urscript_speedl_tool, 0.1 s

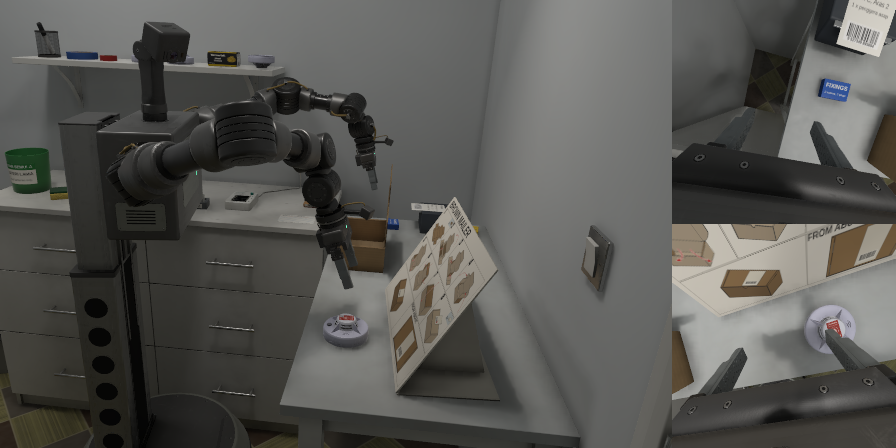R 53 513 1098, 34 94 -4, -12 0 -99, 110. L 158 505 1838, 28 96 -3, -9 -1 -100, 78. Base. Camera 628, 1 34 94, 100 -4 0

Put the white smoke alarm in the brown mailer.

speedl(in_tool([-0.002, 0.235, 0.030, 0.02, -0.06, -0.01]), a=5) # right
rq_move(0) # right
speedl(in_tool([0.010, -0.040, 0.007, 0.00, 0.00, 0.00]), a=5) # left
rq_move(75) # left
set_base([0.000, 0.000, 0.00])
